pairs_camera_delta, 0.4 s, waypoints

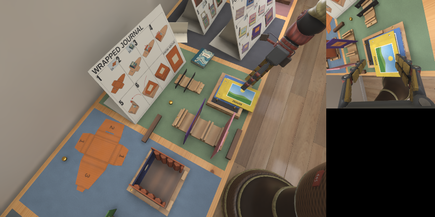R 357 -107 773, -43 62 66, 58 -37 72, 90. Base. Camera 747, -3 -45 -89

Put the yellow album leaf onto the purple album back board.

position x=-50 y=+8 z=+29 rotation rx=+16.1 ry=+14.3 rz=-21.6 grip=+41 | base forward=+0 left=+0 turn_left=+0.0
